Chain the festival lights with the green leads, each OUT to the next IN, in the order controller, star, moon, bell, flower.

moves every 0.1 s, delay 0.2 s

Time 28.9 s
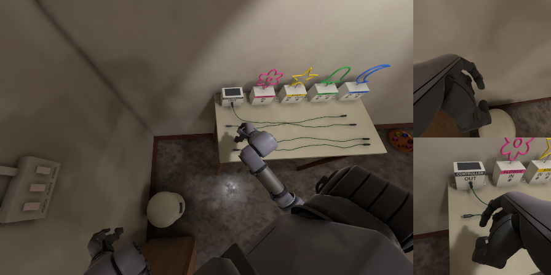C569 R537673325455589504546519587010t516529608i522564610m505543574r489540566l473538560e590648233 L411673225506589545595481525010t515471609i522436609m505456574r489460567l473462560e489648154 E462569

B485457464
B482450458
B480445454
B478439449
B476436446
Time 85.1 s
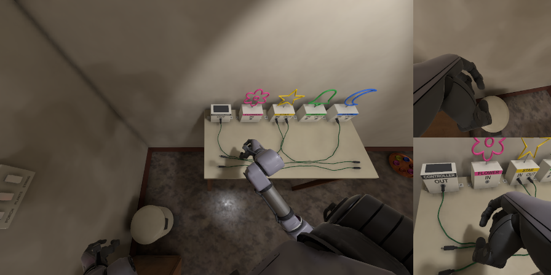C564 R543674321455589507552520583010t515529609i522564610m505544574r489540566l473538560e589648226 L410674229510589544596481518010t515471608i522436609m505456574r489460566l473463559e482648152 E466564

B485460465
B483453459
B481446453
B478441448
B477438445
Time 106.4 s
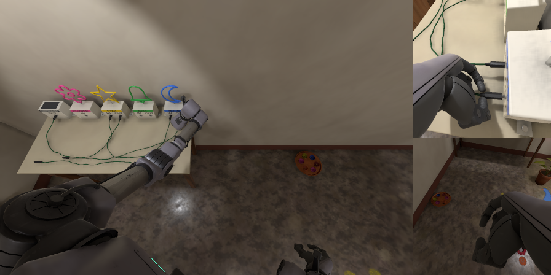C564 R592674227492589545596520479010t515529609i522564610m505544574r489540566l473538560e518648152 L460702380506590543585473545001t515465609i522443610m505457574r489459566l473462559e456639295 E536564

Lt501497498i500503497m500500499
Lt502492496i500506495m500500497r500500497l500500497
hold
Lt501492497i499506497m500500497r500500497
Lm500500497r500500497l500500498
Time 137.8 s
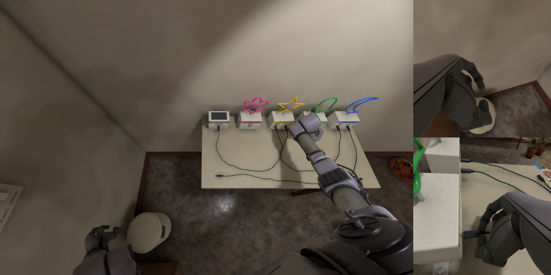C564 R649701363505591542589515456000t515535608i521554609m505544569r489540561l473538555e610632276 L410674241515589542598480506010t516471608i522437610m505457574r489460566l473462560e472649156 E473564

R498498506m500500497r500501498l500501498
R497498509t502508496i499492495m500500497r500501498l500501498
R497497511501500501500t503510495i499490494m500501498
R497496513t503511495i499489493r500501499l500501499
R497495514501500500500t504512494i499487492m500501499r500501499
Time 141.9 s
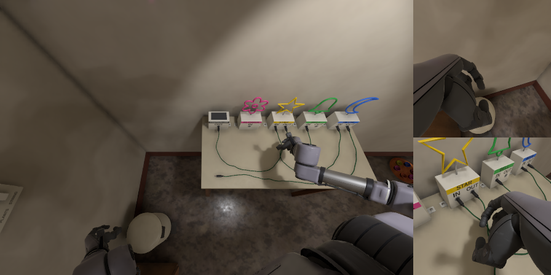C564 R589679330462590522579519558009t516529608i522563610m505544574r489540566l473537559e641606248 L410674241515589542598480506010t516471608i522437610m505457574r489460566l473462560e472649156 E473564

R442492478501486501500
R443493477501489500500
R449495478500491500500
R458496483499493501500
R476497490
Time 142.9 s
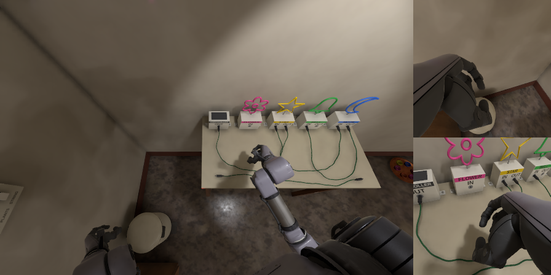C564 R553674315456589512561520577009t516529608i522563610m505544574r489540566l473537559e587648216 L410674241515589542598480506010t516471608i522437610m505457574r489460566l473462560e472649156 E473564

B501516512
B503533524
B504546533
B504552538
B503548535
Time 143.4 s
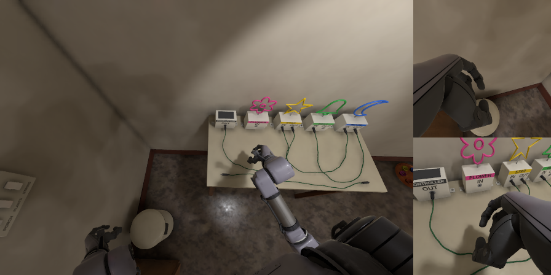C564 R554674315456589512561520577009t516529608i522563610m505544574r489540566l473537559e590648216 L410674241515589542598480507010t516471608i522437610m505457574r489460566l473462560e474649158 E473564

B502538528
B501522516
hold
hold
hold
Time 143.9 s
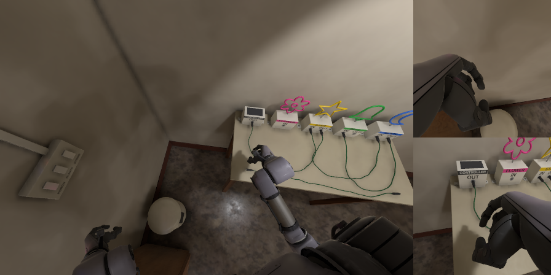C564 R553674315456589512561520577009t516529608i522563610m505544574r489540566l473537559e588648216 L409674240515589542598480506010t516471608i522437610m505457574r489460566l473462560e472648156 E473564

hold
hold
hold
R502501499
R507509494501499500500
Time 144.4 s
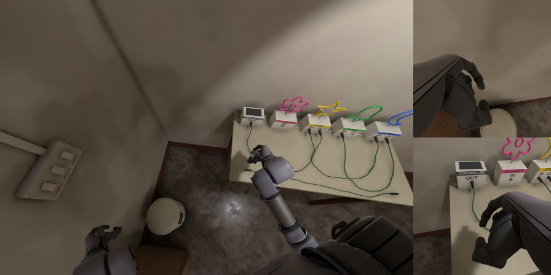C564 R553674315456589512561520577009t516529608i522563610m505544574r489540566l473537559e588648216 L410674241515589542598480506010t516471608i522437610m505457574r489460566l473462560e472649156 E473564

R514519489503497500500
R522530484505494499500
R526536481507492499500
R523538482509491499500
R516533487509491499500
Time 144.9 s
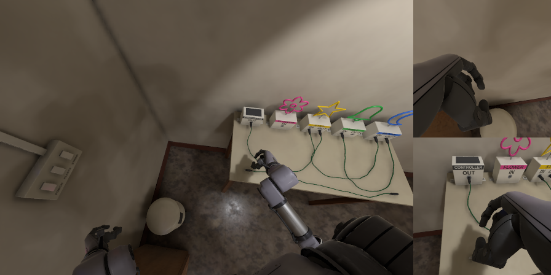C564 R560683311456589514556515581009t516529608i522563610m505544574r489540566l473537559e598642210 L410674241515589542598480506010t516471608i522437610m505457574r489460566l473462560e472649156 E473564

R508528492506493500500
R504520496504496500500
R501511498
R500504499
hold
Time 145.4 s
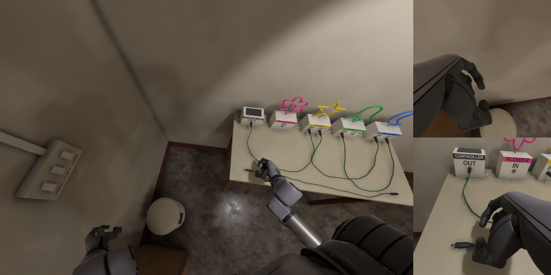C564 R566697306455587518546505588009t516529608i522563610m505544574r489540566l473537559e609633203 L410674241515589542598480506010t516471608i522437610m505457574r489460566l473462560e472649156 E473564

hold
hold
hold
R496505501
R491511502
R489516502
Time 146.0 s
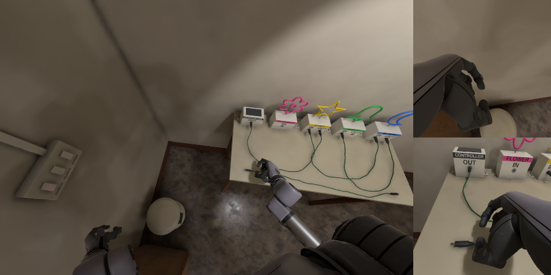C564 R566698306455587519547505588009t516529608i522563610m505544574r489540566l473537559e607634203 L410674241515589542598480506010t516471608i522437610m505457574r489460566l473462560e472649156 E473564

R490519501
R494519500
R497516500
R499511500
R500507500
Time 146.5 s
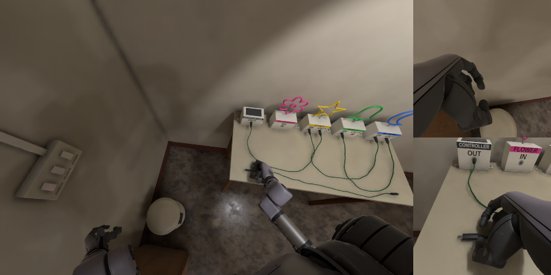C564 R561707306455587519547505588009t516529608i522563610m505544574r489540566l473537559e599638202 L410674241515589542598480506010t516471608i522437610m505457574r489460566l473462560e472649156 E473564

R500504500
hold
hold
R500500500i500498500
Rt499504501i499495500
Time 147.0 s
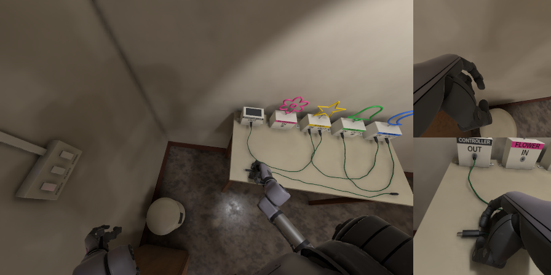C564 R561709306455587519547505588009t516530608i522563610m505544574r489540566l473537559e598639203 L410674241515589542598480506010t516471608i522437610m505457574r489460566l473462560e472649156 E473564

hold
Ri500495500
Rt500503500i500495500
Ri500495500
Rt500503500i500495500
Rt500499500i500499499
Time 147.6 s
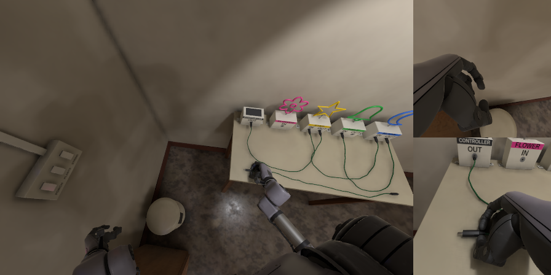C564 R561709306455587519547505588001t516534608i522555610m505544574r489540566l473537559e598639203 L410674241515589542598480506010t516471608i522437610m505457574r489460566l473462560e472649156 E473564

Rt500503498i500496497m500500499r500500499l500500499
Rt500506497i499494495m500500497r500500497l500500497
Rt500508497i499492496
R500501500t501507498i500493497m500500497r500500497l500500497
Rt501507497i499493496m500500497r500500497l500500498
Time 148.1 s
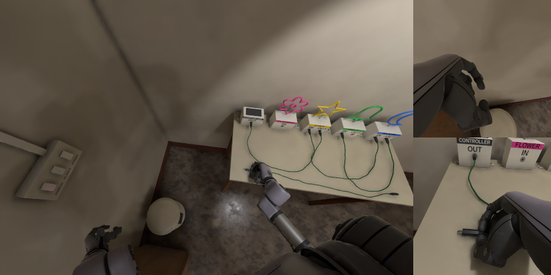C564 R561709306455587519547505588000t516534608i521554609m505544573r489540565l473537558e598639203 L410674241515589542598480506010t516471608i522437610m505457574r489460566l473462560e472649156 E473564

Rt501508496i499493495m500500497l500500498
Rt501508497i499492496m500500497r500500497l500500498
Rm500500497l500501498
Rt501507498i499493496m500500497r500501497l500501498
R500499500t501508497i499492495m500500497l500501498
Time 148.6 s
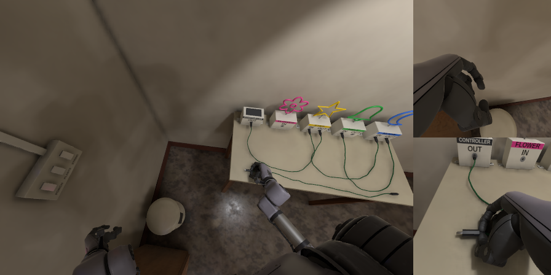C564 R561709306455587519547505588000t515536607i521552609m505544568r489540560l473537554e598640203 L410674241515589542598480506010t516471608i522437610m505457574r489460566l473462560e472649156 E473564

R502492501m500500497r500501498
R505485503500502500500t502507498i500493496m500501498r500501498l500501499
R511480507499509500500t502504499i500495497r500501499
R516480510498517499500i500496498l500501500
R520482514498523499500m500500501r500500501
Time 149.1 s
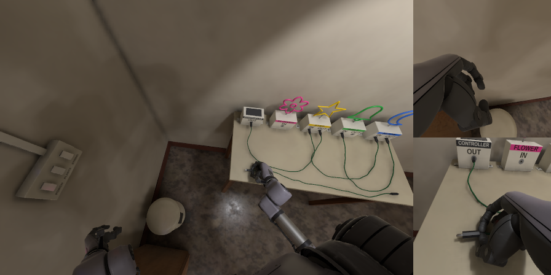C564 R562706307455587519548505588000t514536607i521551610m505544563r488542556l473539552e600639203 L410674241515589542598480506010t516471608i522437610m505457574r489460566l473462560e472649156 E473564

R522485517498526499500t502505498i500494497
R525487519498528499500t502506498i500493496r500501500
R526490520498529499500t502507497m500500499l500501499
R526493521498529499500t502508497i499492495
R526495522498529499500t502509496i499491494
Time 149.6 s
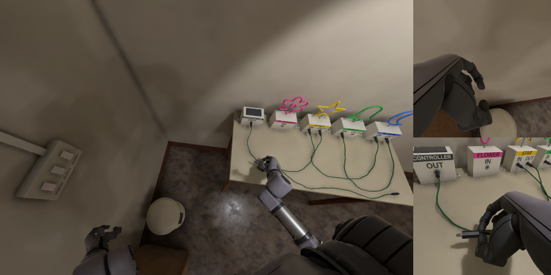C564 R573697315466589531578508562000t514536608i521551610m505545564r488542557l472540552e601641209 L410674241515589542598480506010t516471608i522437610m505457574r489460566l473462560e472649156 E473564

R526496523497529499500
R527497524497529499500
R527498524497529498500
R527500524497528498500
R526502526497529499500
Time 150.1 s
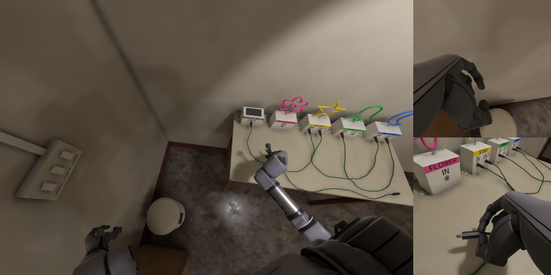C564 R587695326486590540598509516000t514537608i521551610m505545563r488543556l472540551e600646227 L410674241515589542598480506010t516471608i522437610m505457574r489460566l473462560e472649156 E473564

R527503528497529499500
R526504529497528499500
R526506529497528499500
R521507527498524499500
R517509525499519499500
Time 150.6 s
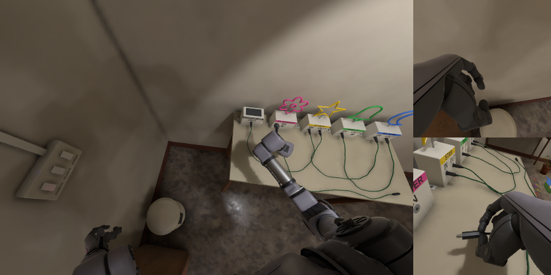C564 R602696340508593537593507465000t514537608i521551610m505545563r488543556l472540551e596647253 L410674241515589542598480506010t516471608i522437610m505457574r489460566l473462560e472649156 E473564

R512510520499511499500
R507509515
R503506508
Rt503507497i500493495r500500499
Rt502505499i499495497
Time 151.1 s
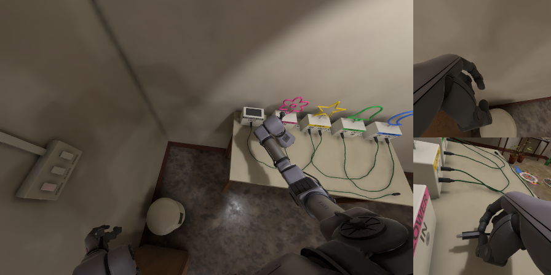C564 R611700352518593531580504440000t514537608i521551610m505545563r488543556l472540551e589644272 L410674241515589542598480506010t516471608i522437610m505457574r489460566l473462560e472649156 E473564

Rt502504499i500496497m500500501r500499500l500500501
R500500502r500499502l500499501
R502500509501500500500m500500502
R503500517502501499500l500499501
R504499519
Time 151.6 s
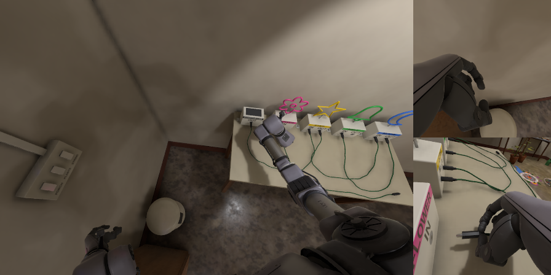C564 R611701352518593531580504440000t514536608i521552610m505545564r488542556l472540551e588644272 L410674241515589542598480506010t516471608i522437610m505457574r489460566l473462560e472649156 E473564

R502500517502500499500
R502500511501500499500
R501500507
R500499505
R500499504
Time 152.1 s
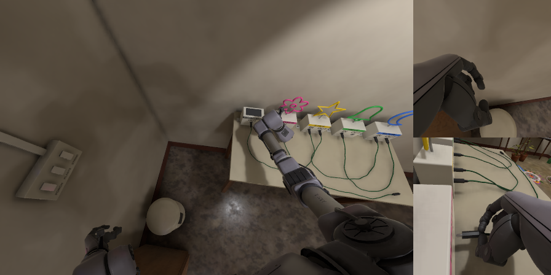C564 R612701360520592534580505440000t514536608i521552610m505545565r488542557l472539552e584642280 L410674241515589542598480506010t516471608i522437610m505457574r489460566l473462560e472649156 E473564

R500499504t502505498i500494497
Rt502506498m500500499
Ri499493496r500500499l500501499
Rt503507497i500492495m500500498
Rt503509496i499490494m500500499
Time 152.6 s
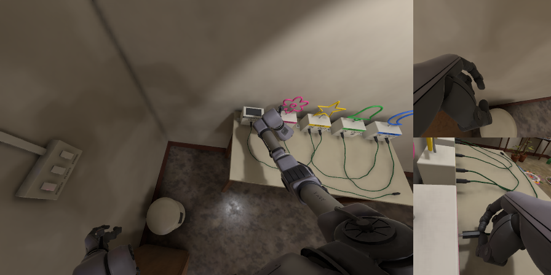C564 R612701362520592533580504440000t514537608i521552610m505545565r488542557l472539552e583641282 L410674240515589542598480506010t516471608i522437610m505457574r489460566l473462560e472648156 E473564

R501499502500499500500t504514492i499485489
R501498502499497500500t504516491i499484488
R501498504i499483488r500501499
R500498507
R498497509
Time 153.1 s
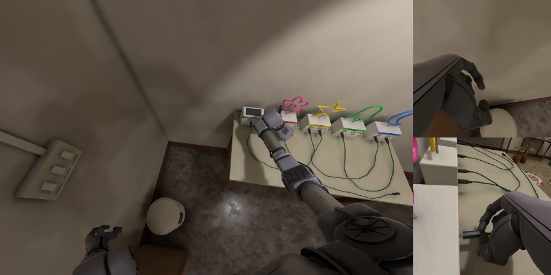C564 R613701362520592533581504442000t513539607i521552610m505545563r488542556l472540551e583641282 L410674240515589542598480506010t516471608i522437610m505457574r489460566l473462560e472648156 E473564

R498496511t505514493l500500499
R498496513
R498495514
R498495515
R498494517
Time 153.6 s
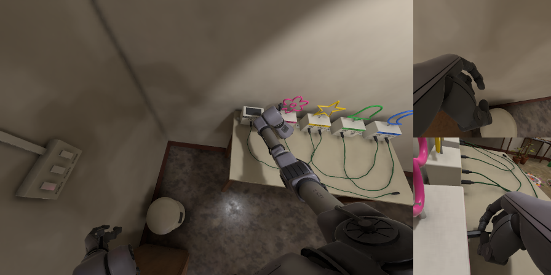C564 R613701364520593532581503441000t512540607i521552611m505545563r488543556l472540551e581640285 L410674240515589542598480506010t516471608i522437610m505457574r489460566l473462560e472648156 E473564

R498493517
R499494514
R501497505
R502500495
R502500494
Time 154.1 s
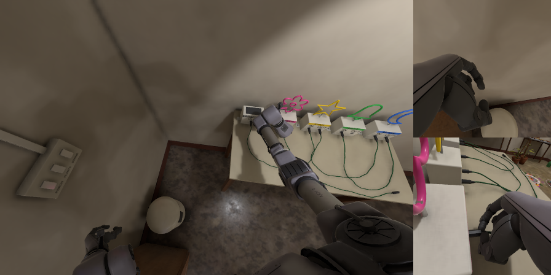C564 R612701364520592533581504441000t512541607i521553611m505545563r488543556l472540551e581640285 L410674240515589542598480506010t516471608i522437610m505457574r489460566l473462560e472648157 E473564

hold
R500501497t505515492i499482486
hold
R500500499500500500500
hold
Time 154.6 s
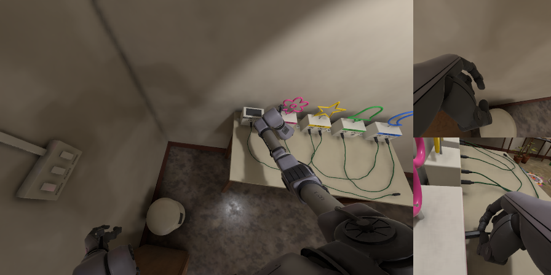C564 R613701363519592534581504442000t513539608i521552611m505545563r488543556l472540551e583641282 L410674241515589542598480506010t516471608i522437610m505457574r489460566l473462560e472649156 E473564

hold
hold
R500500500
hold
hold
hold
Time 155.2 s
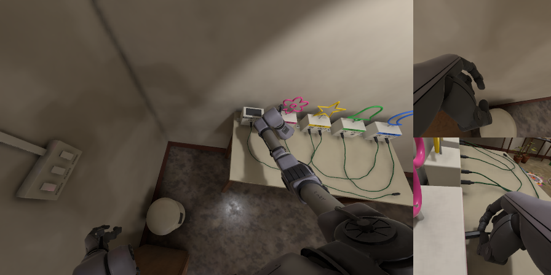C564 R613701363519592533581504442000t513540607i521552611m505545563r488543556l472540551e583641282 L410674241515589542598480506010t516471608i522437610m505457574r489460566l473462560e472649156 E473564

hold
R500500498t505512493i499485488r500499501l500500501
R500500497t504503497i500496494m500499505r500498505l500499504
R499501496499500500500t503493501i501508498m500499509r500497507l501497506
R499501497t502490502i501512499m500501508r500499505l501498506
Rt501491502i501512501m500500506r500499506l500499505
R501500500t500495500i500506501
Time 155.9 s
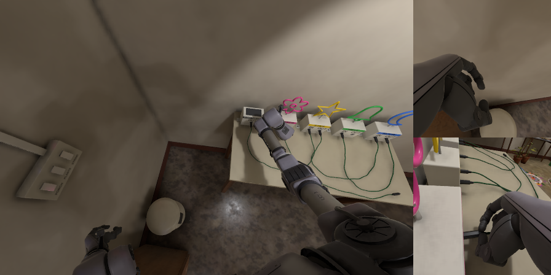C564 R613701363519592533581504442000t515535608i522556608m505543570r489540561l473538555e583641282 L410674241515589542598480506010t516471608i522437610m505457574r489460566l473462560e472649156 E473564

Ri500501500
Rt500500499
R499498499
R499495497t500501500
R497490493500497501500
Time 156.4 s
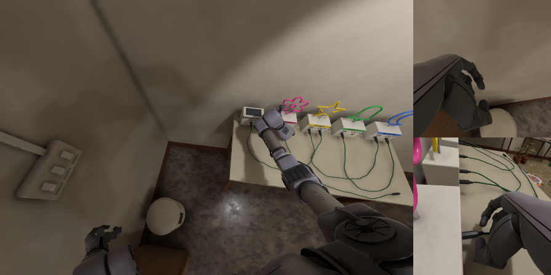C564 R613701362519592533581504442010t516529608i522564609m505543574r489540566l473538559e583641282 L410674241515589542598480506010t516471608i522437610m505457574r489460566l473462560e472649156 E473564

R493484488500492501500
R488481483500484502500
R484481480500477503500
R481483479501473504500
R479485479501472504500
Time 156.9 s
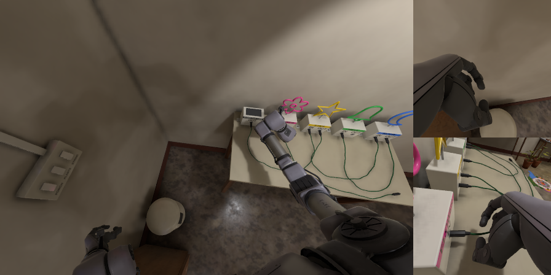C564 R609693357512593536589506456009t516529608i522564609m505543574r489540566l473538559e590643273 L410674241515589542598480506010t516471608i522437610m505457574r489460566l473462560e472649156 E473564

R477486479500471504500
R475487479500471503500
R473488479501471504500
R470488477501470504500
R468488476500471504500
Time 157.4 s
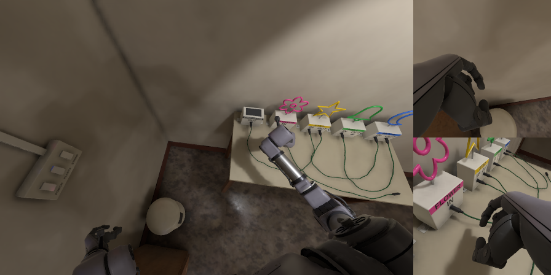C564 R594685344485592536599512511009t516530608i522564609m505543574r489540566l473538559e609642249 L410674241515589542598480506010t516471608i522437610m505457574r489460566l473462560e472649156 E473564

R463488474500471504500
R458488471500472504500
R454488468500473504500
R451488467500475504500
R449488466501478504500
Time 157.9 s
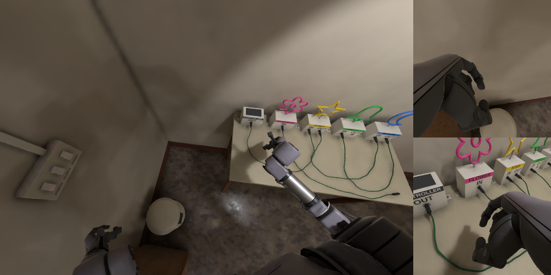C564 R576679331466591524583517553009t516530608i522564609m505543574r489540566l473538559e614639237 L410674241515589542598480506010t516471608i522437610m505457574r489460566l473462560e472649156 E473564

R455490471500484503500
R465493478500489502500
R479496487500494501500
R492498495
R499500499500499500500
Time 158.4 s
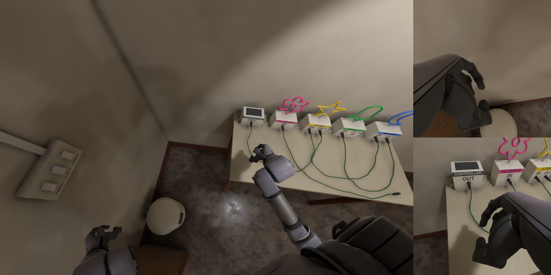C564 R554674315456589513562520576009t516530608i522564609m505543574r489540566l473538559e588648216 L410674241515589542598480506010t516471608i522437610m505457574r489460566l473462560e472649156 E473564

hold
hold
B499498499
B497492495
B494484489
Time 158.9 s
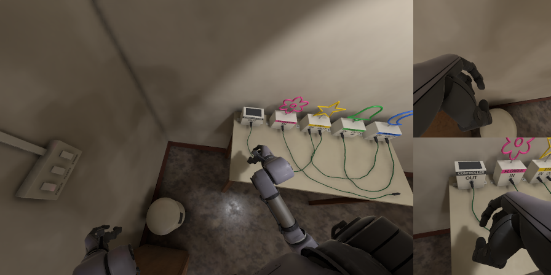C564 R553674315456589512561520576009t516530608i522564609m505543574r489540566l473538559e587648216 L410674241515589542598480506010t516471608i522437610m505457574r489460566l473462560e472649156 E473564

B491475483
B488468478
B485460473
B483454469
B480447464
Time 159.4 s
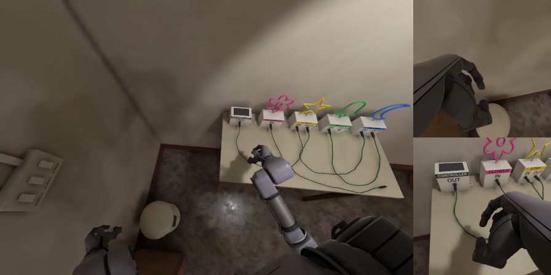C564 R553674315456589512561520576009t516530608i522564609m505543574r489540566l473538559e585648216 L410674241515589542598480506010t516471608i522437610m505457574r489460566l473462560e470649155 E473564

B478443461
B476440459
B475436457
B474434455
B473433454
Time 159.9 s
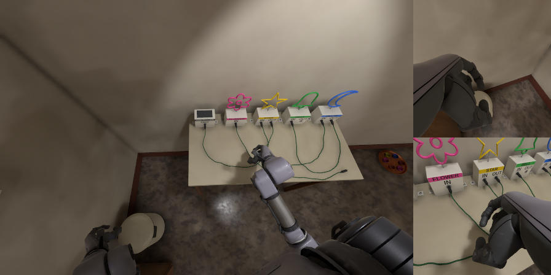C564 R553674315456589512561520576009t516530608i522564609m505543574r489540566l473538559e584648216 L410674241515589542598480506010t516471608i522437610m505457574r489460566l473462560e469649155 E473564

R500500500 B472432453
B473433454
B473433454
B475436456
B477441459
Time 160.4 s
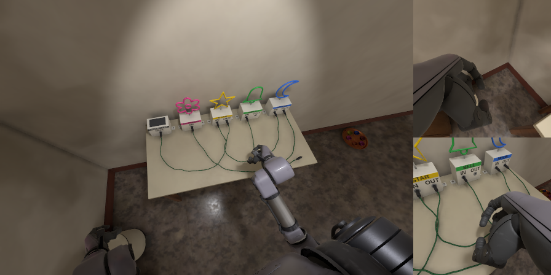C564 R553674315456589512561520576009t516530608i522564609m505543574r489540566l473538559e583648216 L410674241515589542598480506010t516471608i522437610m505457574r489460566l473462560e469649155 E473564

B479446462
B481451466
B483457471
B486463476
B489470480
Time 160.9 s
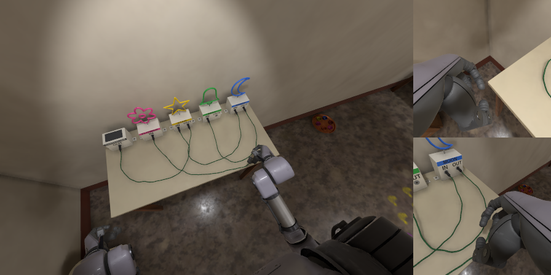C564 R553674315456589512561520576009t516530608i522564609m505543574r489540566l473538559e585648216 L410674241515589542598480507010t516471608i522437610m505457574r489460566l473462560e470649155 E473564

B492478485
B495487490
B498494496
B501495497
B503489493
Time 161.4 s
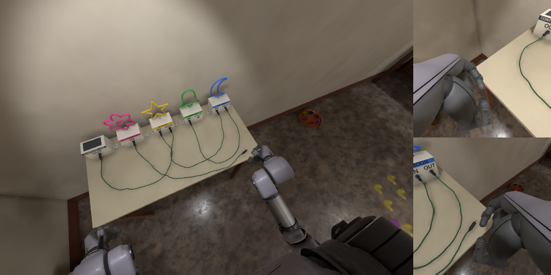C564 R553674315456589512561520576009t516530608i522564609m505543574r489540566l473538559e587648216 L410674241515589542598480506010t516471608i522437610m505457574r489460566l473462560e472649156 E473564

B504480487
B506471482
B507463477
B509455472
B509449467
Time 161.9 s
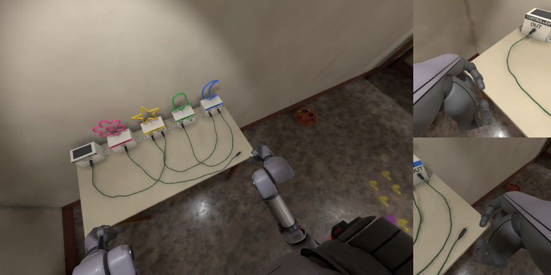C564 R553674315456589512561520576009t516530608i522564609m505543574r489540566l473538559e585648215 L410674240515589542598480506010t516471608i522437610m505457574r489460566l473462560e471648155 E473564

B510443464
B511438460
B512433458
B512430456
B513428454
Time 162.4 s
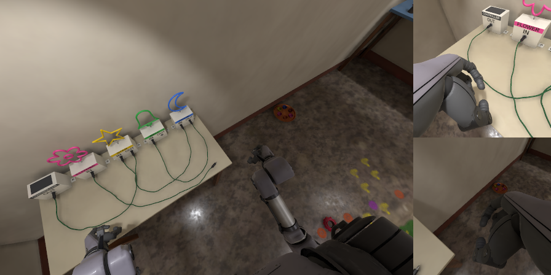C564 R553674315456589512561520576009t516530608i522564609m505543574r489540566l473538559e584648214 L410674241515589542598480506010t516471608i522437610m505457574r489460566l473462560e470649153 E473564

B513428454
B513428454
B512429455
B512431456
R500500499 B511434458
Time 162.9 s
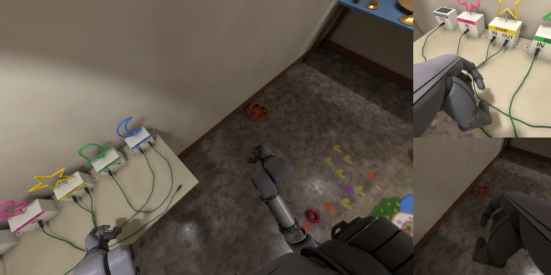C564 R553674315456589512561520576009t516530608i522564609m505543574r489540566l473538559e587648216 L410674241515589542598480506010t516471608i522437610m505457574r489460566l473462560e472649156 E473564

B511439461
B510443464
B510449467
B509454471
B508462475
